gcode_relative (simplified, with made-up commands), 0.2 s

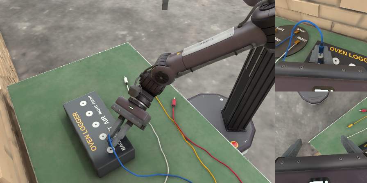R 437 71 288, 0 0 -100, 0 100 0, 110. L 594 585 106, 55 72 -42, 80 -60 0, 12. Camera 507 919 683, 3 -68 -74, -100 -4 0

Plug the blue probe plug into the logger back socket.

T2 G91 G1 X0.8 Y1.6 Z-2.0 A0.1 B-0.3 C0.0 S0.2
